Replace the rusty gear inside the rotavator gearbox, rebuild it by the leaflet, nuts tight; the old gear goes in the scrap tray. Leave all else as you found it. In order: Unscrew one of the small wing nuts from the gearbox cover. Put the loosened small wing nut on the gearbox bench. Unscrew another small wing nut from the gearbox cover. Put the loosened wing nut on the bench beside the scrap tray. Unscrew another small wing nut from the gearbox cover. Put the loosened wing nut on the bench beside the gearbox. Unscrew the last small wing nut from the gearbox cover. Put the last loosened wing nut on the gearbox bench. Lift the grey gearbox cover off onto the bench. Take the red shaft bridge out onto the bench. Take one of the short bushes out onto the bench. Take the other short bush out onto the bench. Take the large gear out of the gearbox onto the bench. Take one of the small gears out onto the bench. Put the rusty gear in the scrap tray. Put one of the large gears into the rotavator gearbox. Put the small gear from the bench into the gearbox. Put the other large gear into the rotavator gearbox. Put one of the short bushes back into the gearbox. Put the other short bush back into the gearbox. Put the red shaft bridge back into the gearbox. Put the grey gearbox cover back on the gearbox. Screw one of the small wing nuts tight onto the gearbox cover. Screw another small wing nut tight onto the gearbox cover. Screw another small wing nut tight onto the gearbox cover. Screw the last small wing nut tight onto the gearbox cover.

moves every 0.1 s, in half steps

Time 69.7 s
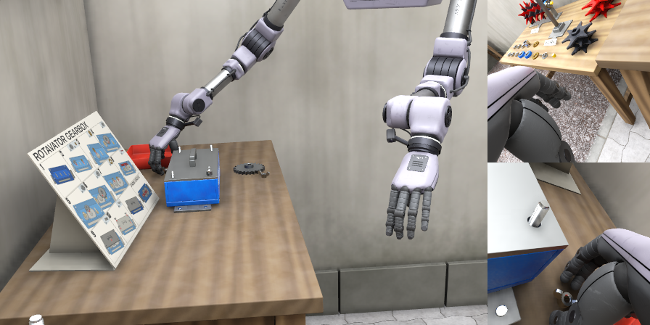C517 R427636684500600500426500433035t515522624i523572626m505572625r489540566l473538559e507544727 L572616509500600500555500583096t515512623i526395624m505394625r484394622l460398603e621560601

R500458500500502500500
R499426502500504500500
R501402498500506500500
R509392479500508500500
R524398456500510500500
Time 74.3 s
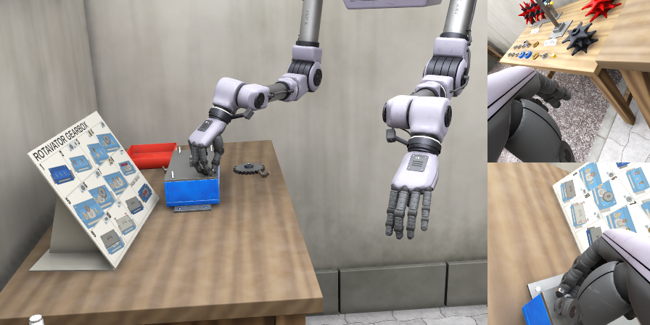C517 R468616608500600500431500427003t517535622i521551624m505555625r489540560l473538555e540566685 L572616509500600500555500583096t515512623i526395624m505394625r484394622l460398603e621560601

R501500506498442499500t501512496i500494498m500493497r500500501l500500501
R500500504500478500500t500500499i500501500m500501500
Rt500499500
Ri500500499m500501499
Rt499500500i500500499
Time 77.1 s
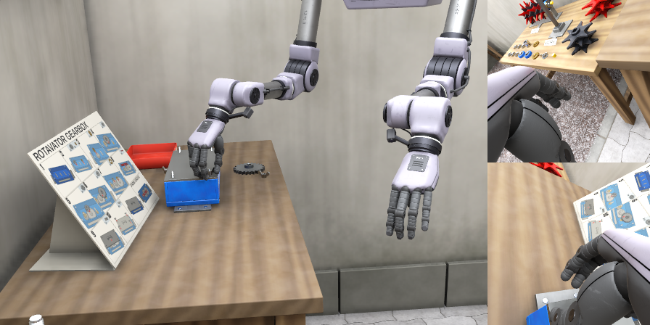C517 R469615603500600500440500420034t516525624i523574625m505574625r489540566l473538559e538566684 L573616509500600500555500583096t515512623i526395624m505394625r484394622l460398603e621560601

R458500535500508500500t499495500
R446498513500508500500t498495501
R448498485500508500500t497497501
R460496462500508500500
R489496450500508500500t498503500
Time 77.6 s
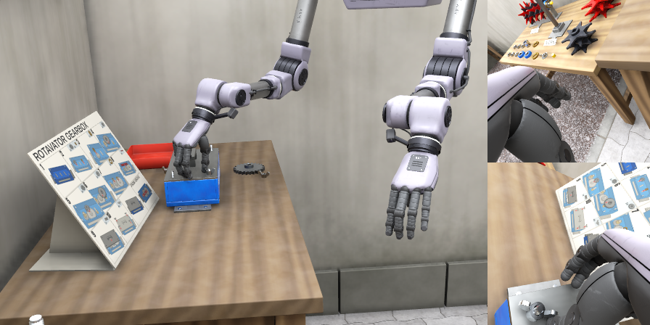C517 R458615606500600500434500425045t515514625i523574625m505574625r489540566l473538559e530564683 L572616510500600500555500583096t515512623i526395624m505394625r484394622l460398603e621560601

R514498449500508500500t499505499
R537498465500508500500t500507499
R552498486500508500500t502507499
R552502515500508500500t504504500
R543506540500508500500
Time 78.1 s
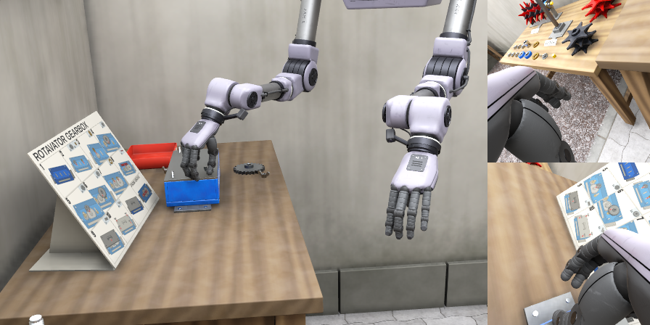C517 R464614599500600500429500429036t513523624i523574625m505574625r489540566l473538559e538565677 L572616509500600500555500583096t515512623i526395624m505394625r484394622l460398603e621560601

R516504553500508500500t503497501
R489504555502508501500t501495501
R462500540502508501500t500495501
R449498517500508500500t498495500
R449498491500508500500t497497500
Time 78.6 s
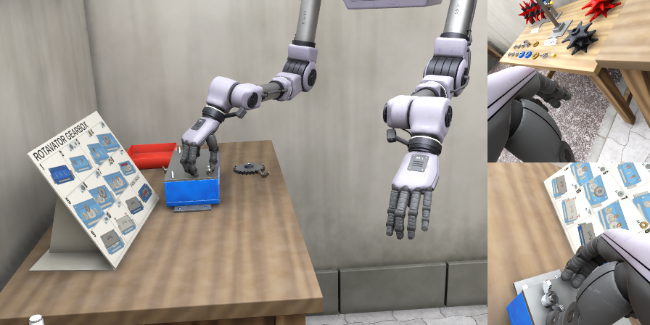C517 R462615610500600500423500436041t518518625i523574625m505574625r489540566l473538559e536566685 L573616509500600500555500583096t515512623i526395624m505394625r484394622l460398603e621560601

R460498467500508500500
R485498450500508500500t498503500
R510498447500508500500t499505499
R537498462500508500500t501506499
R550498482500508500500t503506499
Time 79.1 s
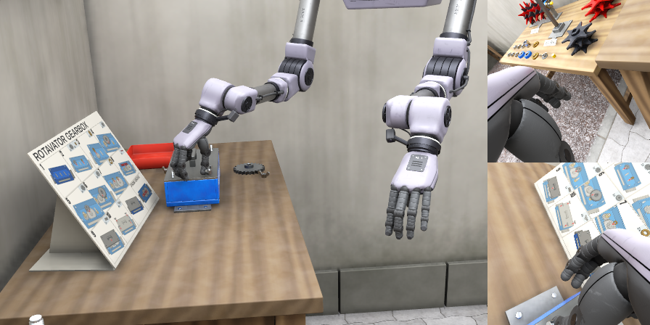C517 R459614601500600500419500441040t512519624i523574625m505574625r489540566l473538559e535564674 L572616509500600500555500583096t515512623i526395624m505394625r484394622l460398603e621560601

R553502510500508500500t504503500
R545504537500508500500t503499501
R520504554500508500500t502497501
R493504555500508500500t500495501
R467500536500508500500t499495501
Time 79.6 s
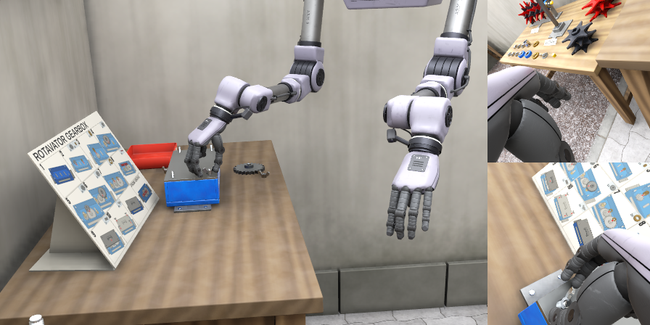C517 R466614608500600500415500447036t518524624i523574625m505574625r489540566l473538559e542566682 L573616509500600500555500583096t515512623i526395624m505394625r484394622l460398603e621560601

R459500516501508498500t498495501
R482500505t497497500
R514500504
R538502493t499501499
R536502481
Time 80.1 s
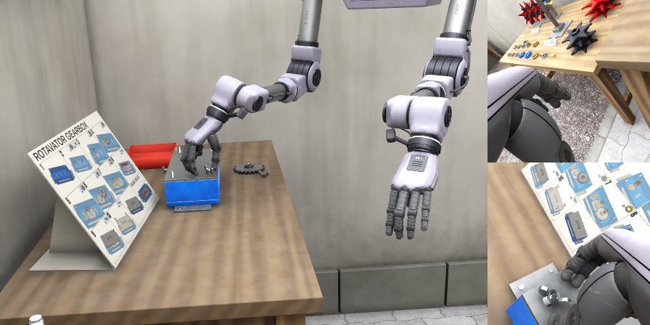C517 R465615611501600500413501450041t515518624i523574625m505574625r489540566l473538559e541566683 L573616510500600500555500583096t515512623i526395624m505394625r484394622l460398603e621560601

R521500483
Rt500501500
hold
hold
Ri500498500m500499500
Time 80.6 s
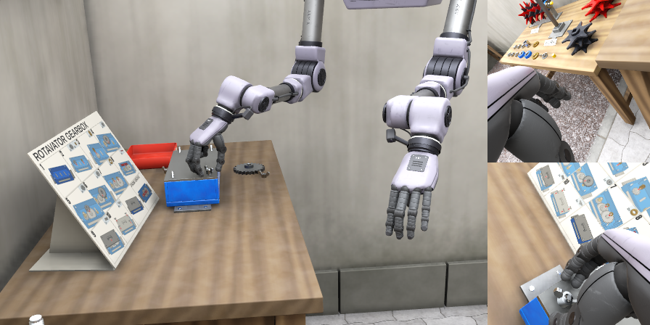C517 R468615608500600500413500450039t515520624i523574625m505574625r489540566l473538559e544566681 L572616509500600500555500583096t515512623i526395624m505394625r484394622l460398603e621560601

Rt500504500i500495500m500496500
hold
Ri500495500m500496500
Rt500503500i500495500m500496500
Rt500503500i500495500m500496500
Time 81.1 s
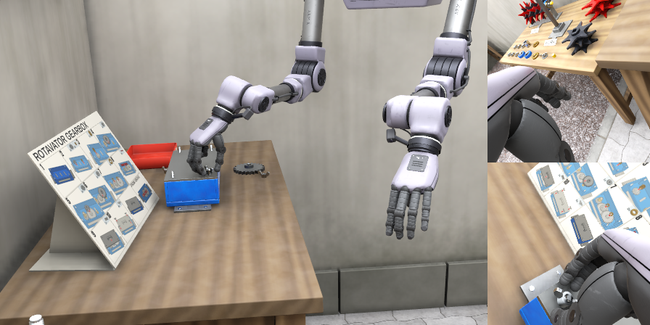C517 R468615609500600500413500450028t515524624i522567625m505568625r489540566l473538559e544566681 L572616509500600500555500583096t515512623i526395624m505394625r484394622l460398603e621560601

Rt500503500i500495500m500496500
Rt500503500i500495500m500496500
Rt500503500i500495500m500496500
Rt500504500i500495500m500496500
Rt500504500i500495500m500496500
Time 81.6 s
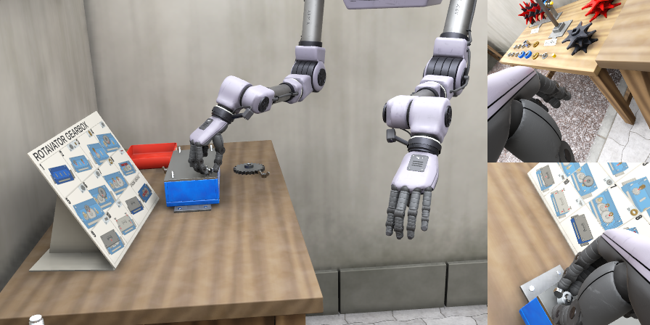C517 R468615609500600500413500450016t515529624i522559625m505562625r489540566l473538559e544566681 L572616509500600500555500583096t515512623i526395624m505394625r484394622l460398603e621560601

Rt500504500i499495500m500496500
Rt500504500i499494500m500496500
Rt500504500i499494500m500496500
Rt500499500i500499499m500496500
Rt500501500i500497499m500499500
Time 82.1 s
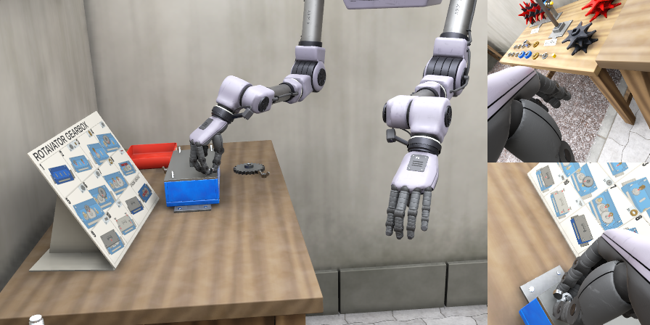C517 R468615608500600500413500450010t515531625i521555626m505557626r489540566l473538559e544566681 L572616509500600500555500583096t515512623i526395624m505394625r484394622l460398603e621560601

Rt501510497i499494497m500497498r500500499l500500499
Rt501518494i499490496m500494496r500500497l500500497
R500500500500494500500t501516495i499491497m500494497
R502500501500466500500i499491497r500500497
R501498503500434500500m500493497r500500497l500500498
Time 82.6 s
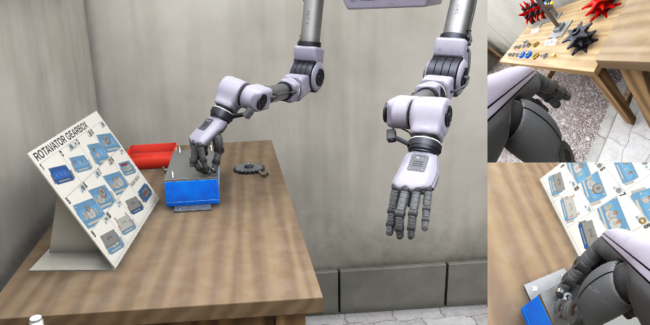C517 R468615608500600500423501436006t515534624i521553625m505557625r489540562l473538557e542566682 L573616509500600500555500583096t515512623i526395624m505394625r484394622l460398603e621560601

R501498503500418500500t502516495i499491497l500500498
R501496503500420500500t502518494i499490496m500491496r500500497l500500498
R501486503498448499500t502520493i499489496l500500498
R499476502i499489495m500490495r500501497l500501498
R499474502l500501498
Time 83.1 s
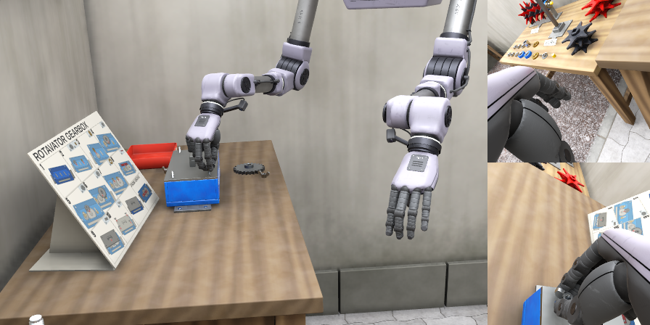C517 R469612609500600500459500409005t515535624i521552625m505557625r488541558l473538553e532565690 L572616509500600500555500583096t515512623i526395624m505394625r484394622l460398603e621560601

R499474502500500500500r500501498l500501498
R500484500t501516494i499491496m500492496r500501498
Rt501513495i499493497m500494497l500501499
Rr500501499l500501499
Rr500501500l500501499
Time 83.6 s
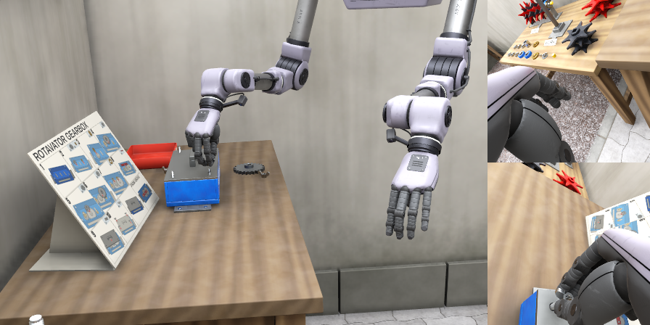C517 R468609609500600500459500409005t515534624i521553625m505557625r488542556l472540551e531565691 L572616509500600500555500583096t515512623i526395624m505394625r484394622l460398603e621560601

R501500498t501513496
R514498490500494500500t501511497i500494498
R530498479500484500500m500494498
R547500468500464500500t501511497i500495498m500495498
R554506464500448500500t501510497
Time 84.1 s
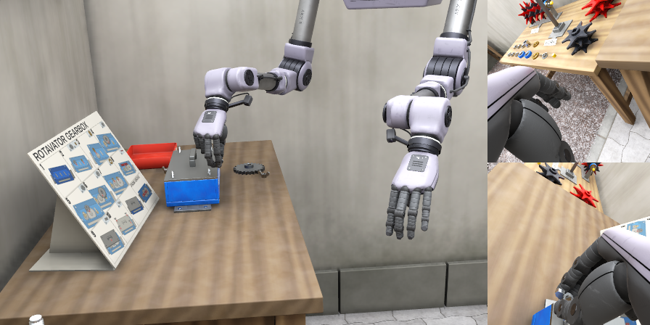C517 R476609604500600500476500403006t515534624i521553625m505557625r488543556l472540551e534565688 L572616509500600500555500583096t515512623i526395624m505394625r484394622l460398603e621560601

R551528466500440500500t501511497
R545558472500442500500t502512496i499494498m500494497
R537584476498452499500t502513496i499493498m500493497
R529596481498466499500t502514496
R519586489500480500500t501513496
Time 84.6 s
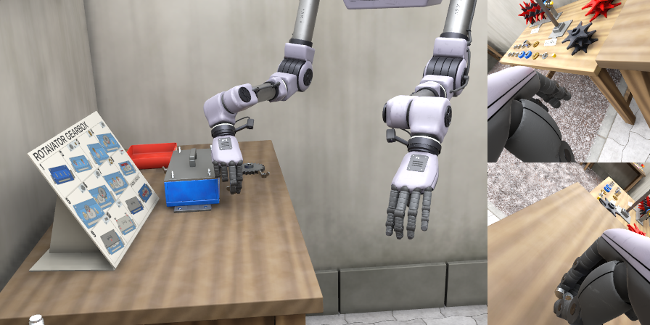C517 R486628597500600500518500402006t516534624i521553626m505557625r488543556l472540551e533564679 L572616509500600500555500583096t515512623i526395624m505394625r484394622l460398603e621560601

R512568493500490500500
R504546498500496500500
R500528500
R500514500t501511496i500494497m500494497
Rt500508498i500495498m500495498
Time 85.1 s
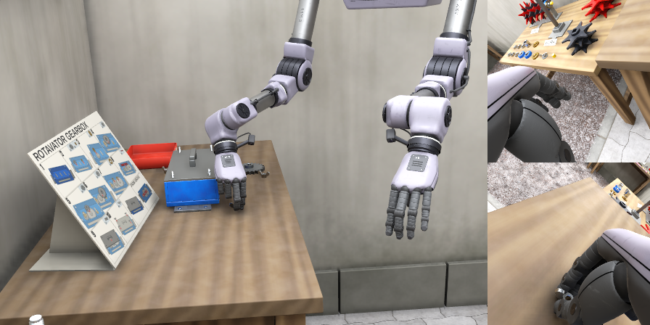C517 R487636596500600500521500402006t515534624i521552625m505557625r488543556l472540551e532564674 L572616509500600500555500583096t515512623i526395624m505394625r484394622l460398603e621560601

Rt501509497
Rt501511496i500495498m500494497
Rt501509498i500496499m500495498
Rt500503499i500499499m500498499
Rt500499500i500501500m500501500
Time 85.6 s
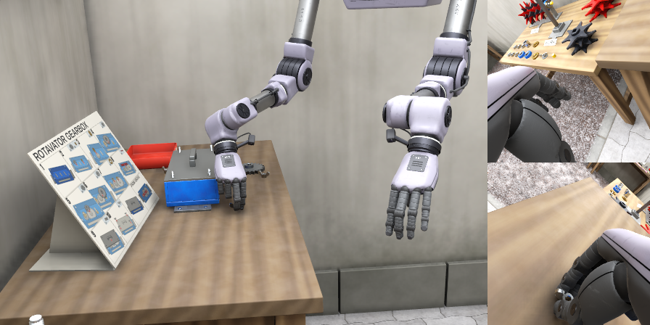C517 R487636596500600500521500402007t515533624i521553625m505557625r488543556l472540551e532564674 L572616509500600500555500583096t515512623i526395624m505394625r484394622l460398603e621560601

hold
Rt500499500i500501500m500501500
Rt500499500i500502500m500501500
Rt500497500i500504500m500503500
Rt500492500i501510500m500507500r500499503l500499502
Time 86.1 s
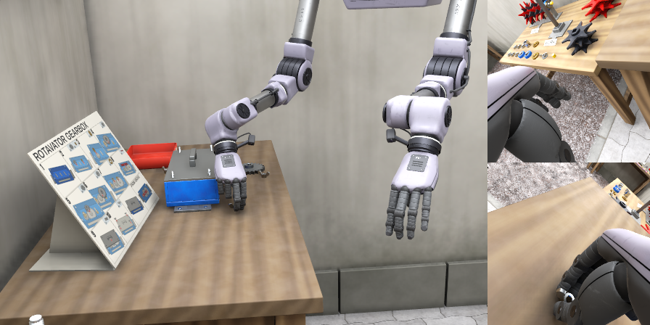C517 R487637596500600500521500402011t515532624i521555625m505561625r488543556l472540551e532564674 L572616509500600500555500583096t515512623i526395624m505394625r484394622l460398603e621560601

Rt500487500i502519499m500510500r500498506l500499504
R500500500t500485500i502521499m500509500r500497507l500499504
R500500500t500487500i502516499m500507500r500499505l500499505
Ri500502501m500505501r500500504l500499504
Rt500502501i500495502l500499504
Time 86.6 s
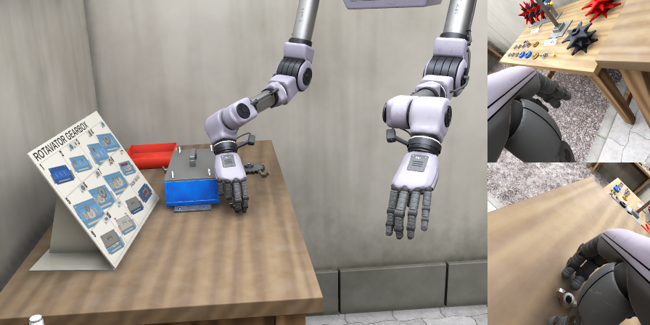C517 R487637597500600500521500402044t515514624i523576625m505571625r489540565l473538558e532564674 L572616509500600500555500583096t515512623i526395624m505394625r484394622l460398603e621560601

Rt500507501i499494501r500500502
R500496500t500505500i500501500m500501500
R500482504500502500500t500508499i500499499m500497499r500500499
R495464508500506500500t500501500m500500499r500500501
R482440524500524500500i500499500m500501500
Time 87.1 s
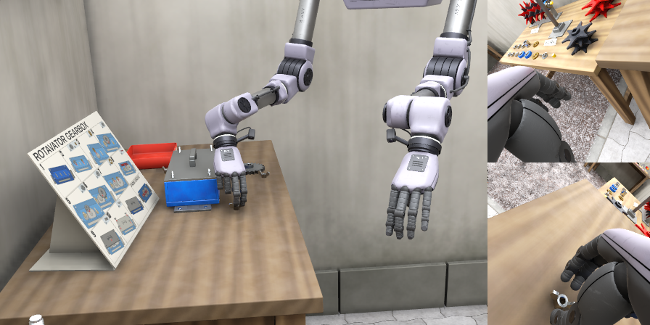C517 R486633597500600500519500402033t515523624i523572625m505571625r489540565l473538559e533564677 L572616509500600500555500583096t515512623i526395624m505394625r484394622l460398603e621560601

R469422540500542500500r500500501
R462410552500554500500
R458406554500560500500
R457412555500568500500
R456424557500574500500
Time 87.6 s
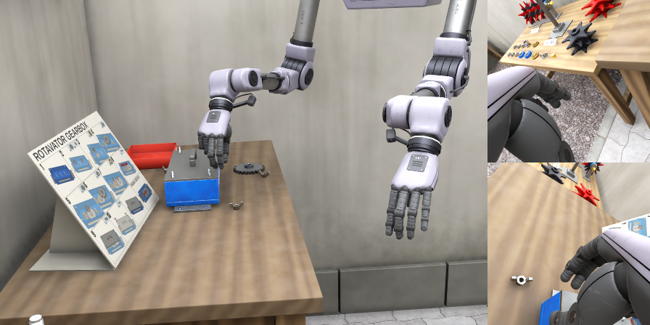C517 R477610610500600500471500404036t515521625i523573625m505573625r489540566l473538559e536566694 L572616509500600500555500583096t515512623i526395624m505394625r484394622l460398603e621560601

R459444557500582500500
R460466550502586501500
R462484547502588501500
R463496545500586500500
R464506548502576501500
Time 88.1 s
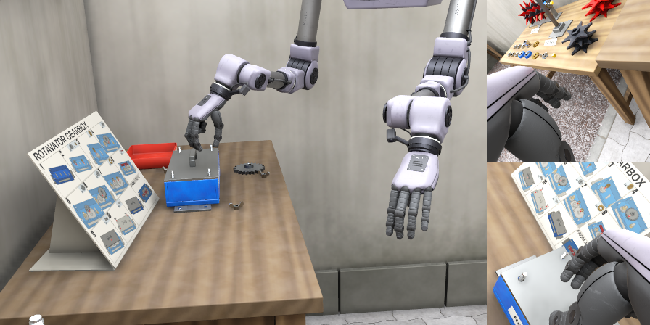C517 R466602625501600499409500458036t515521625i523573625m505573625r489540566l473538559e540566697 L572616509500600500555500583096t515512623i526395624m505394625r484394622l460398603e621560601

R461510553502566501500
R455512559502548501500
R453514562502534501500
R462514552502524501500
R477510532502514501500
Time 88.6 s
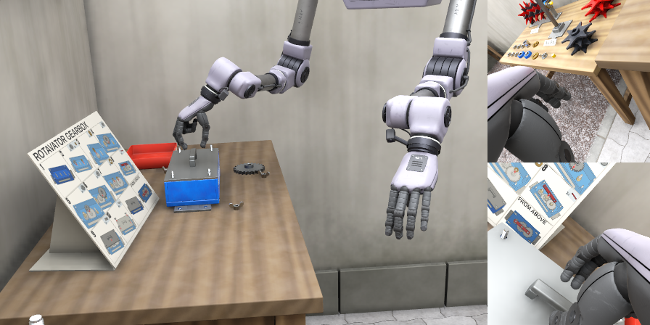C517 R455605639500600500400500493036t515521625i523573625m505573625r489540566l473538559e534564703 L572616510500600500555500583096t515512623i526395624m505394625r484394622l460398603e621560601

R489506514500508500500
R495502504500502500500
hold
hold
R501514498t500504500i500497500m500497500
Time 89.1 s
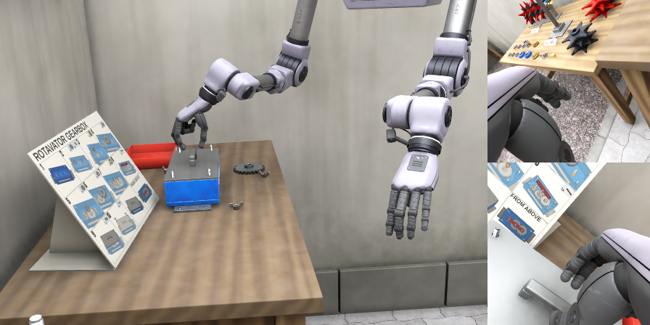C517 R454605640500600500400500494036t515521625i523572625m505573625r489540566l473538559e532564704 L572616509500600500555500583096t515512623i526395624m505394625r484394622l460398603e621560601

R500530500t500505499i500499500m500498500
R502534501t501517496i499493499m500493498r500500498l500500499
R502528501t500502500i500498500m500498500r500499500l500500501
Rt500501501i500496500m500496500
R500504500t499498502i500498501m500497501r500500501l500500501
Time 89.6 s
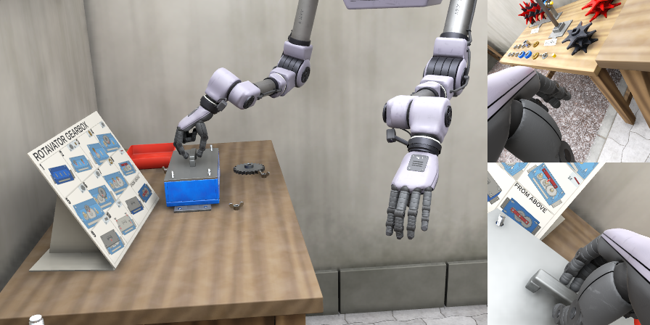C517 R454612640500600500400500494023t515529624i522567625m505567625r489539566l473538560e534564703 L572616509500600500555500583096t515512623i526395624m505394625r484394622l460398603e621560601

Rt500502501i500497501m500496501
Rt500504500i500496500m500496500
Rt500505500i499494500m500495500
Rt500505500i499494500m500495500
Rt500504500i499494500m500498500
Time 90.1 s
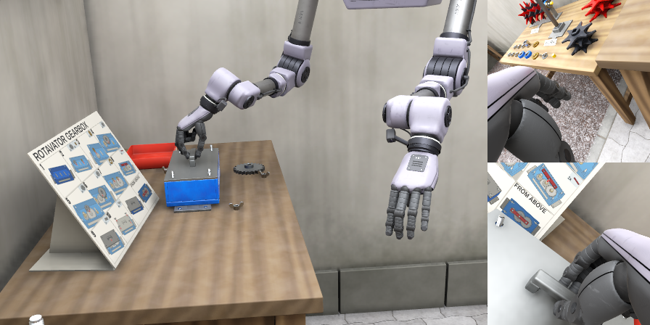C517 R454612640500600500400500494013t515533625i522561626m505561626r489540566l473538560e534564703 L572616509500600500555500583096t515512623i526395624m505394625r484394622l460398603e621560601

Rt501510497i500494498m500495498r500500499l500500499
Rt503524490i499488495m500489494r500500497l500500497
Rt505535482i499482492m500483491
Rt505535482i498481492m500483491r500500497l500500497
Rt505535482i498480492m500482491r500500497l500500498
Rl500500498
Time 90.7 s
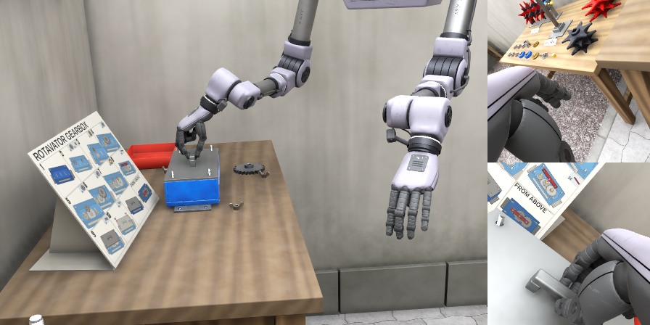C517 R454612640500600500400500494010t515536624i522561625m505560625r489540562l473538556e534564703 L572616509500600500555500583096t515512623i526395624m505394625r484394622l460398603e621560601

Rr500500497l500500498
R500492500501500503500r500500497l500500498
R500486500
R499476497r500501497l500501498
R498466499499500502500
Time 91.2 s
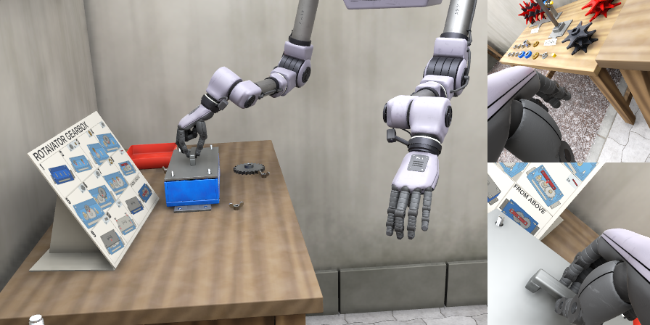C517 R455611640499600500400499494010t515536624i522561626m505561625r489540558l473538554e534564703 L573616509500600500555500583096t515512623i526395624m505394625r484394622l460398603e621560601

R498460499
R498458499r500501499l500501499
R498462499
R498464499
hold
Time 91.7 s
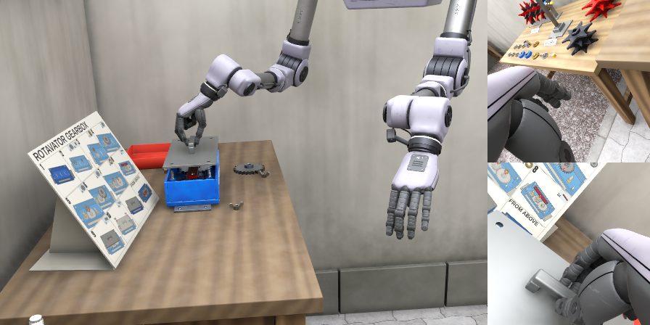C517 R455601640498600500400498494010t515536624i522561626m505561625r488542556l472539552e532564704 L573616509500600500555500583096t515512623i526395624m505394625r484394622l460398603e621560601

hold
R498496499
hold
hold
hold
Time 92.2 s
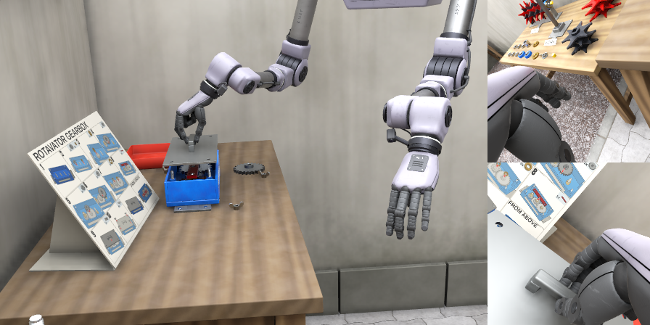C517 R455601640498600500400498494010t515536624i522561626m505561625r488542556l472539552e532564704 L573616509500600500555500583096t515512623i526395624m505394625r484394622l460398603e621560601

hold
hold
R496494500
hold
hold
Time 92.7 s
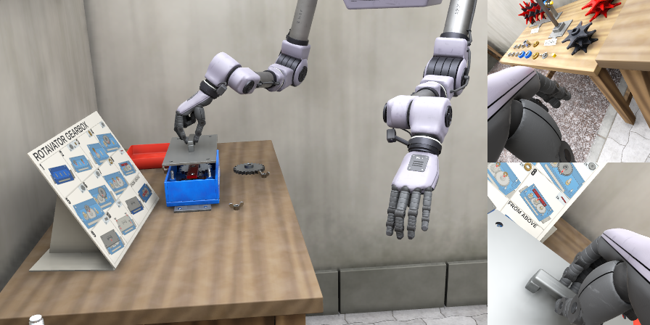C517 R454601640498600500400498494010t515536624i522561626m505561625r488542556l472539552e532564704 L573616509500600500555500583096t515512623i526395624m505394625r484394622l460398603e621560601

R500496500
R503494492500498500500
R507490478500494500500
R512486463499488502500
R517484449500484500500
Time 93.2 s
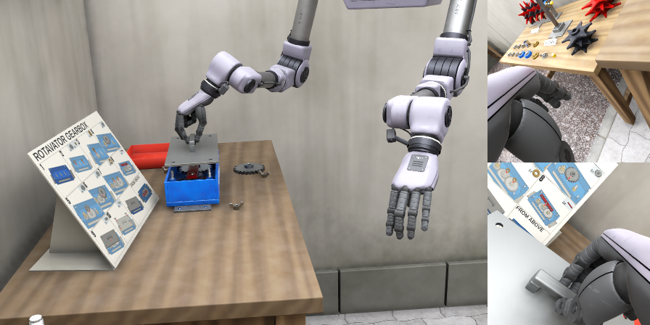C517 R456600636498600500401498490010t515536624i522561626m505561625r488542556l472539552e533565701 L572616509500600500555500583096t515512623i526395624m505394625r484394622l460398603e621560601

R519482441500482500500
R519484441500484500500
R517490449500484500500
R514492459500482500500
R511492464499478502500
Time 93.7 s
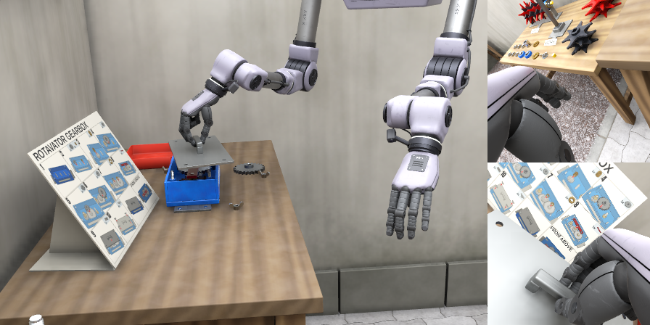C517 R461597622498600500403498474010t515536624i522561626m505561625r488542556l472539552e538566688 L573616509500600500555500583096t515512623i526395624m505394625r484394622l460398603e621560601

R511494464499474502500
R512494463500472500500
R512492463500472500500
R512494460498472499500
R513496458498472499500
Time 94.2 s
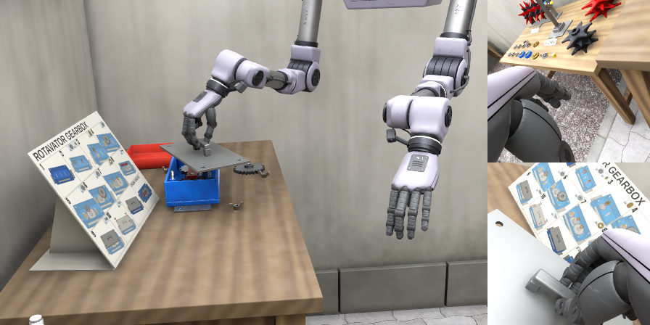C517 R464597613498600499412498453010t515536624i522561626m505561625r488542556l472539552e539566684 L573616509500600500555500583096t515512623i526395624m505394625r484394622l460398603e621560601

R514494457500472500500
R515494455499472502500
R515494455500474500500
R515496455500474500500
R513494454500472500500
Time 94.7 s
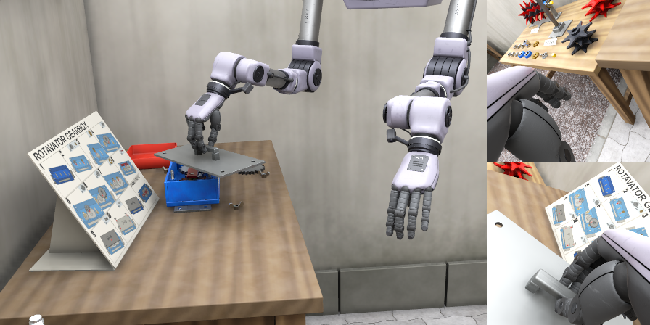C517 R468597600498600499428498431010t515536624i522561626m505561625r488542556l472539552e540565676 L573616509500600500555500583096t515512623i526395624m505394625r484394622l460398603e621560601

R516494453498472499500t506534483i498479491r500501500l500501499
R516494453498472499500
R516494453499472502500
R515496455499472502500
R514498457498472499500
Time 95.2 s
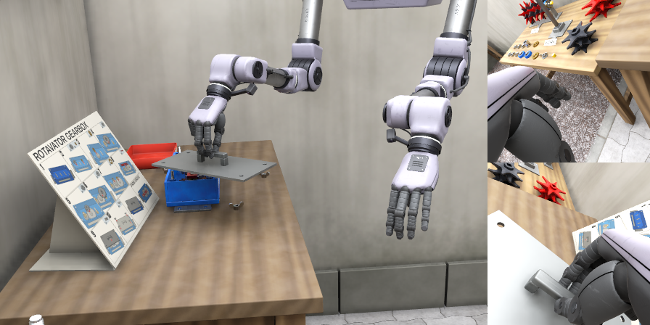C517 R473597588498600498448498414010t515536624i522561626m505560625r488543556l472540551e539564668 L573616509500600500555500583096t515512623i526395624m505394625r484394622l460398603e621560601

R512498460498472499500
R511500462500472500500
R511502464500472500500
R511504469500472500500
R509506472500474500500
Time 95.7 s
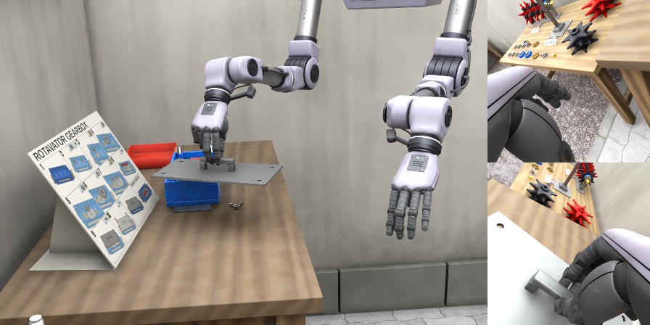C517 R476598579499600498470498405010t515536624i522561626m505560625r488543556l472540551e536561662 L573616509500600500555500583096t515512623i526395624m505394625r484394622l460398603e621560601

R509512472500476500500
R509518472500480500500
R509530472500482500500
R506548476498484499500
R504568483497482501500
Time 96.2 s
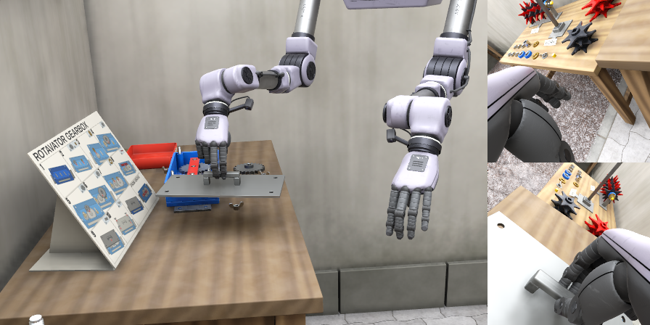C517 R479607571500600498491498400010t515536624i522561626m505560625r488543556l472540551e532558656 L573616509500600500555500583096t515512623i526395624m505394625r484394622l460398603e621560601

R502578494499482502500
R500578500500482500500
R498568499500486500500
R497556498499492502500
R498538499
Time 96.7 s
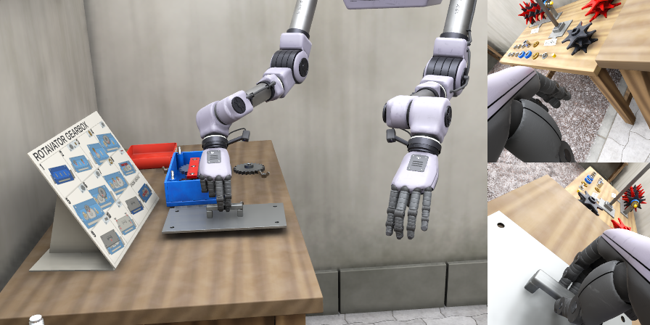C517 R479627570500600498505498400010t515536624i522561626m505560625r488543556l472540551e527554652 L572616510500600500555500583096t515512623i526395624m505394625r484394622l460398603e621560601

R500526500500498500500
R500514500
hold
hold
hold
R502508501t502518493i499489496m500491496
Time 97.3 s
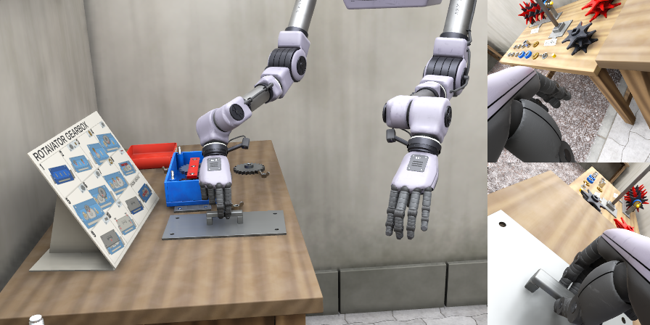C517 R479631570499600497506497400009t516536624i522560626m505560625r488543556l472540551e526553650 L572616509500600500555500583096t515512623i526395624m505394625r484394622l460398603e621560601

Rt500499500i500499500m500499500
Ri500501500m500501500
hold
Rt500501500i500501500m500501500
Rt500500499i500501500m500501500
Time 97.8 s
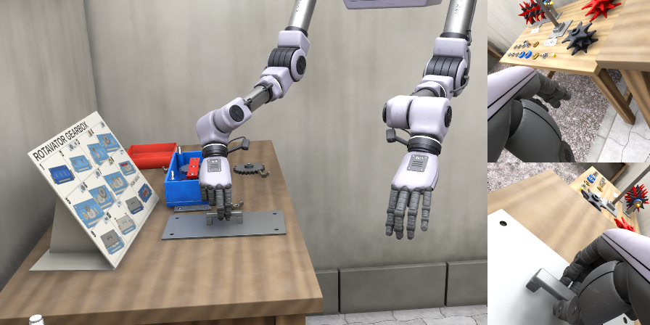C517 R479631570500600497506497400014t515533625i522562626m505561625r488543556l472540551e525553650 L572616509500600500555500583096t515512623i526395624m505394625r484394622l460398603e621560601

Rt500496500i500505500m500505500
Rt500491499i501509499m500510499r500498504l500499504
Rt500489500i501510499m500511500r500497506
Ri501506500m500506500r500497507l500499504
Ri500502500r500499506l500499504
